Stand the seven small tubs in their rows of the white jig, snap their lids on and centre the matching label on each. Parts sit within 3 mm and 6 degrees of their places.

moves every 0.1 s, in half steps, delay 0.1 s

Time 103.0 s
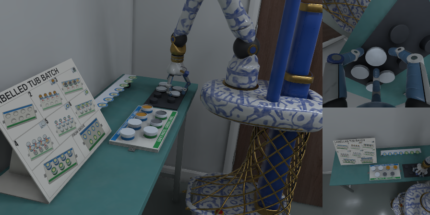C524 R523638613500600500400500506065t500459647i535520646m465520646e552503586

R500504500t500505500
Rt500505500i496498500m503498500
Rt500504500i496498500m503498500
Rt500503500i496498500m503498500
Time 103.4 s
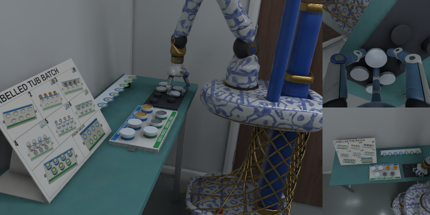C524 R523639613500600500400500506055t500466647i531518646m469518646e550504587

Rt500503499i496498499m503498499
R500496500t500511497i487492496m513493496
R500480500t500517494i479488491m521488492
R500464498
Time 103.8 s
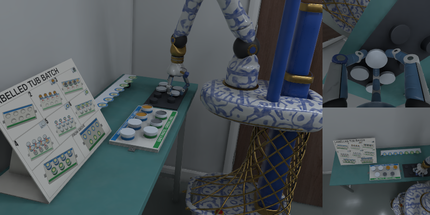C524 R523638613500600500400500506047t500469646i528516646m472516646e551504587

R497452482t500512496i484491494m516491495e544480473
R491448465t500510497i487493495m513493496
R488462445t500508498i489494497m511494497
R483480430t500506498i491495497m509495497
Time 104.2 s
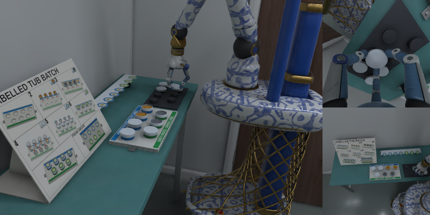C524 R522628608499600500400499506047t500470646i527516646m472516646e561499582

R481490422500500498500i492496498m508496498
R481496422t500505499i493497498m507496498
R481500422500492500500m506497498
R481500422498484500500t500504499i494497498
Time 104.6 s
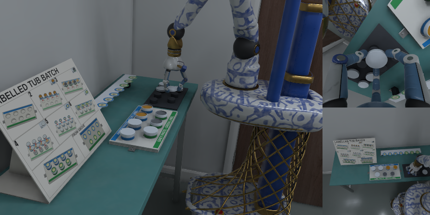C524 R517626591500600501400500506048t500469646i528516646m472516646e565499575

R481498422498478500500m506497498e504508467
R481498422498472500500i495497499m505497499
R481498422500468500500t500504499
R479498423500464500500
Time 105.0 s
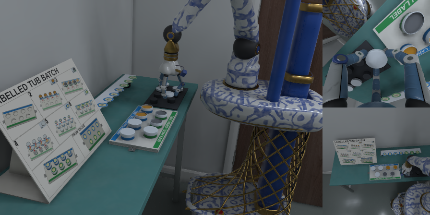C524 R513626573500600501401500487048t500469646i528516646m471517646e566501568

R479500423498464500500t500503499
R481500424498464500500i495498499
R481498424498464500500i496498499m505498499
R481498424498464500500
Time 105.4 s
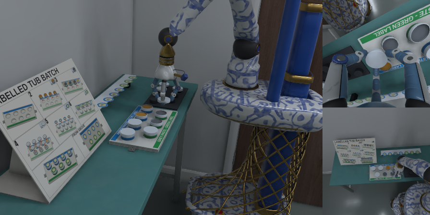C524 R509626556500600501408501460049t500469646i528516647m471516646e565503562

R479498423498464500500e496518470
R481498424498466500500
R482500426498470502500
R483500434498474502500
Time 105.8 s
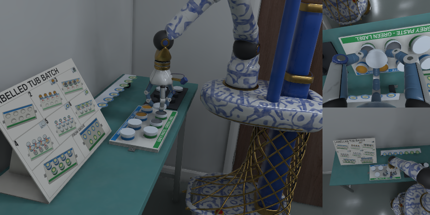C524 R505626539500600500423501437049t500469646i528516647m471517646e563508555

R486498448500482500500
R489498463500490500500
R495500483498496500500
R499500496498498500500
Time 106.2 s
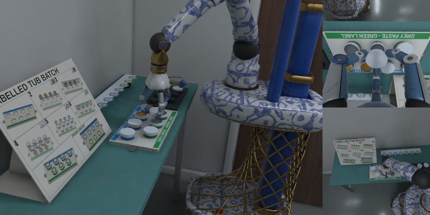C524 R502626528500600501431501428049t500469646i528516647m471517646e562511550

hold
hold
R504518499
R506534499
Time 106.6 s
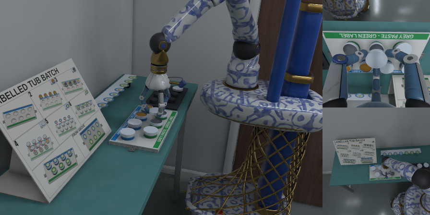C524 R502626528500600500431500428049t500469646i528516647m471517646e561511550

R504538499
R502534500
R502526500
R500516500t500502500i496498499m504498499
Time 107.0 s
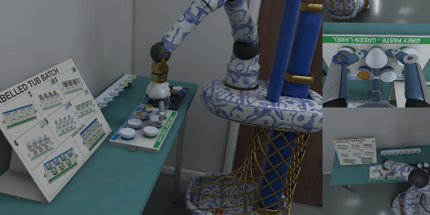C524 R503634528500600500431500428049t500469646i528516647m471517646e559515548

R500508502t500501500i499499500m501499500
R500504500t500499500i501500500m499500500
Rt500499500i501501500m499501500
Rt500498500i502501500m498501500
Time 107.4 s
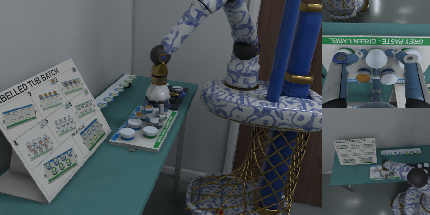C524 R503636528500600500431500428051t500468647i529517647m470517647e558516547

Rt500497500i502502500m498502500
Rt500494500i505503500m495503500
Rt500493500i505503500
hold
R500492502
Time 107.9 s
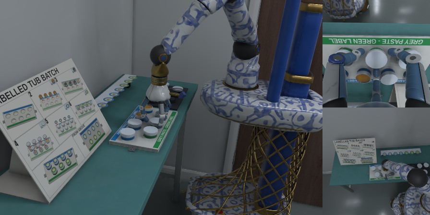C524 R503636528500600500431500428063t500461647i534520647m466520647e558516547

R500470508
R501452524i501500500e522472520
R503456558e519466533
R504472585e509466545
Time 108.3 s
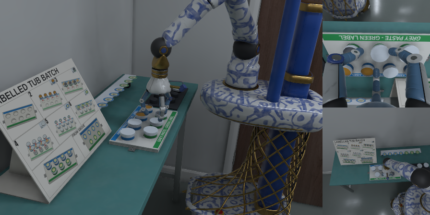C524 R503629532500600500431500428065t500459647i535520647m465520647e560512550

R505488601e501472549
R505498603
R503502603
R504502605
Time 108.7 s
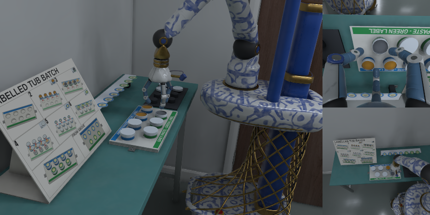C524 R504627554500600499431500428066t500459647i535520647m465520647e561506561

R506502605
R506502605
R506502605
R503502603e489496537
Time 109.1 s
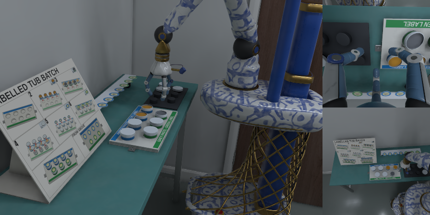C524 R505627577500600499431500428066t500459647i535520647m465520647e558503572

R503502603e486498535
R505502603e485500538
R503502603e483502540
R503502603e482504542
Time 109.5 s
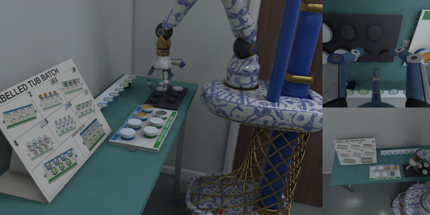C524 R506628601500600499431500428066t500459647i535520647m465520647e555502581

R505502601e482506542
R505500593e483506538
R502500575
R502502551
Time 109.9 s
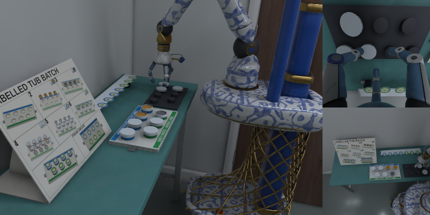C524 R507628622500600499431500428066t500459647i535520647m465520647e551503591

R503500524
R501498506
hold
hold
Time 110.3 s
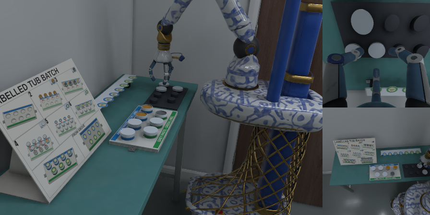C524 R507628627500600500431500428066t500459647i535520647m465520647e550504594

R500518498
R499538496
R498542498
R500534498
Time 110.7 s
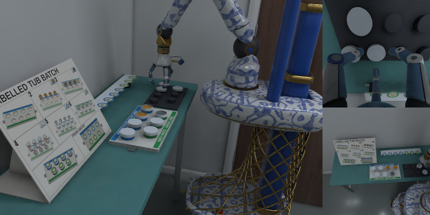C524 R507634626501600500431500428066t500459647i535520647m465520647e547506594

R500526500
R500518500t500503500i497499500m502498500
R500510500t500505500i495497500m504497500
R500504500t500505500
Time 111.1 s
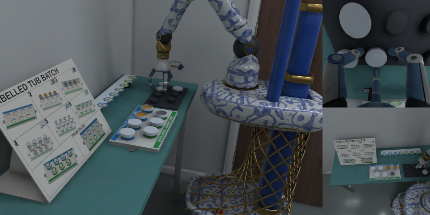C524 R507639626501600500431500428063t500461647i534520647m466520647e543509596

Rt500505500i495497500m505498500
Rt500505500i496498500m505498500
Rt500508498i490494497m510495497
Rt500502500i498499500m501499500
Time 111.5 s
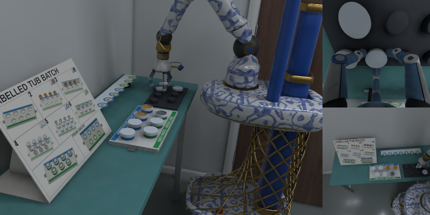C524 R507639626500600500431500428051t500467647i529517647m471517647e542509596

R500494500t500504499i494497499m505497499
R500472498t500509497i489494496m511493496
R498450490t500511496i487492495m514492495
R493444461t500508497i490494496m510494496
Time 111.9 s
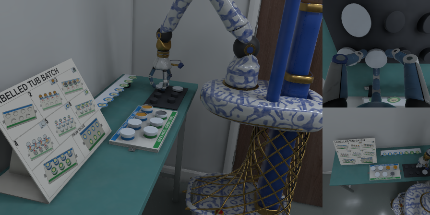C524 R507635626500600500431500428048t500468646i527516646m472516646e544508595

R485450430t500507498i492495497m509495497e538478452
R481470410t500506499i493495498m508495498e525488448
R477490401i492495497m509495497e513498453
R474498397t500507498e506504454
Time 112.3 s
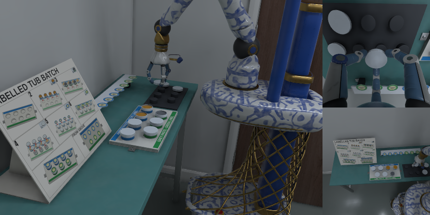C524 R503626610500600500431500428048t500468646i527516646m472516646e552503586

R476500397i492496498m508495498e504506455
R476500397t500506498i493496498m507496498e502508455
R476498397i494497498m506496498e502510455
R477498399t500505499e502512455
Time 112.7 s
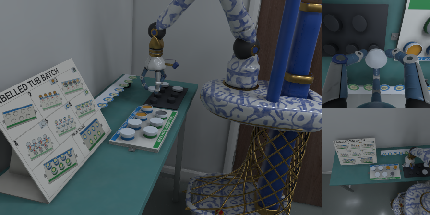C524 R498626586500600501431501428048t500468646i527516646m472516646e553504576

R477500399e500516455
R474500397i494496498m507496498e498518456
R474498397e498520456
R477498399e498524456
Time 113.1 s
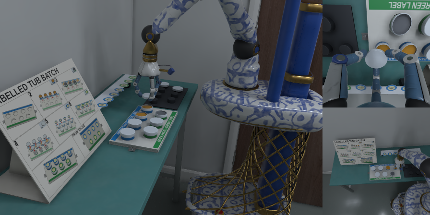C524 R492626564500600501431501428048t500468647i527516646m472516646e553508565

R477498403e496526458
R481500422i495497499m506496499e496522466
R488500445t500505499
R492500471
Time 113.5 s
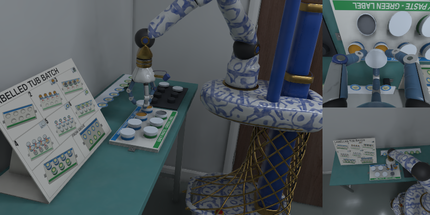C524 R488626544501600501431501428048t500468647i528516646m472516647e552514556

Rt500504499i495497499m505497499
Rt500503499i497498499m503498499
Rt500502499i498498499
R502502502t500501499i499499499m502499499
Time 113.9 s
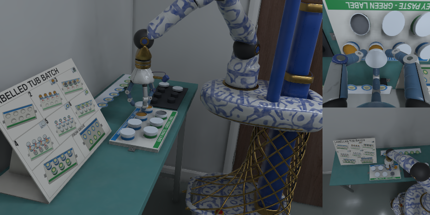C524 R487626542500600500431500428049t500468647i528516647m472516647e552515554

R502516502
R500532502t500505499i495497499m505497498
R500538500t500508498i490495497m509494497
R500532500t500512497i486492495m514491495
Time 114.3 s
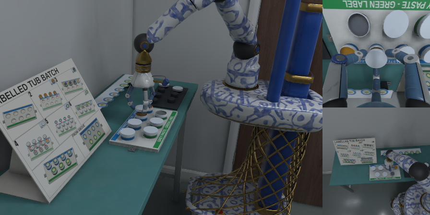C524 R487631542500600500431500428049t500468646i528516646m472516646e550516553

R500524500m513492495
R500516500t500507498i491495497m509494497
R500510500t500502499i497498499m503498499
Rt500499500i501500500m499500500
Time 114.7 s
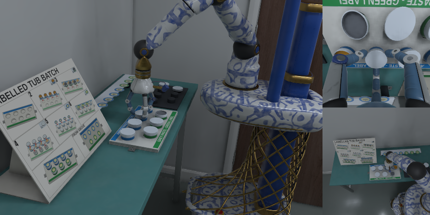C524 R487636542500600500431500428048t500468646i527516646m472516646e548519552

Rt500499500i502501500m499501500
Rt500498500i502501500m498501500
Rt500498500i502501500m498501500
Rt500494500i505503500m495503500
Rt500494500i506503500m495503500
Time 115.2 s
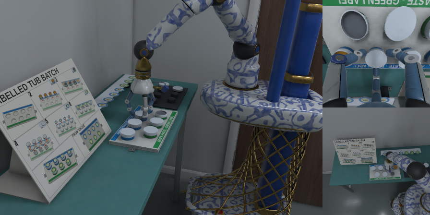C524 R487636542500600500431500428053t500465646i530517646m470517646e548519552

hold
R503488504
R504464509i501501500
R513452528
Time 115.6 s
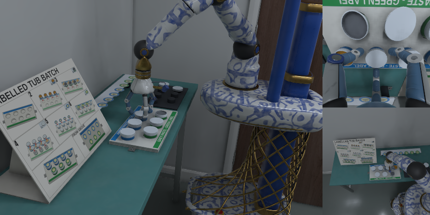C524 R487635542500600500431500428065t500460646i535520646m465520646e548518553

R528460560
R538476582e526460540
R542492592e522466541
R542500594e515472544
